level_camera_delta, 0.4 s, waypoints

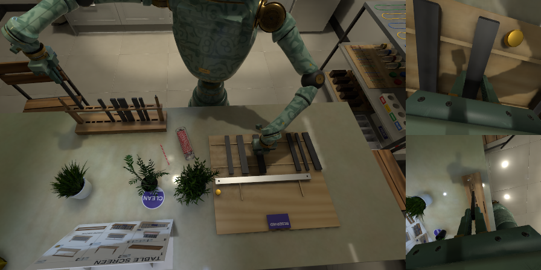R -587 648 611, 0 100 -2, -5 2 100, 9. L 320 987 438, 2 100 0, 100 -2 6, 33. Base. Camera 1013, 2 88 48, 100 -2 0

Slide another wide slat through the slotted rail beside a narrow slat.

R500568500500500500491 L500452499500500500490 B500500500
